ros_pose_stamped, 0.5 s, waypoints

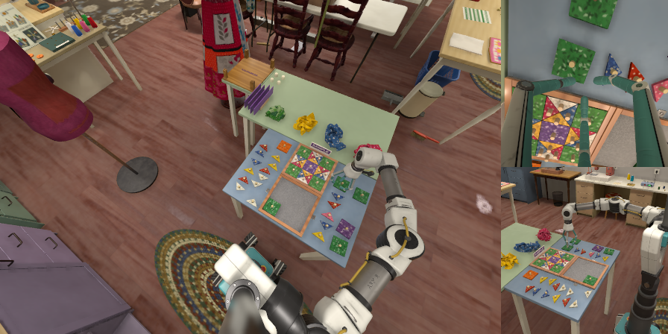R 713 -60 58, -1 0 -100, -100 4 1, 38, tips 0 -25 199, 22 13 199, -22 12 199. Base. Camera 90 38 1035, 33 32 -89, 68 -73 -1
pose: {position: {x: 0.7126, y: -0.0596, z: 0.0585}, orientation: {x: 0.691, y: -0.722, z: -0.005, w: 0.005}}
gripper: {position: 0.0376}
thumb: {thumb_x: 0.0000, thumb_y: -0.0250, thumb_z: 0.1992}
index: {index_x: 0.0220, index_y: 0.0125, index_z: 0.1992}
middle: {middle_x: -0.0219, middle_y: 0.0124, middle_z: 0.1992}
base: {forward: 0.0000, left: 0.0000, turn_left: 0.000}

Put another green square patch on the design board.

pose: {position: {x: 0.7501, y: -0.0811, z: 0.0403}, orientation: {x: 0.692, y: -0.722, z: -0.001, w: 0.002}}
index: {index_x: 0.0221, index_y: 0.0126, index_z: 0.1991}
middle: {middle_x: -0.0221, middle_y: 0.0124, middle_z: 0.1991}
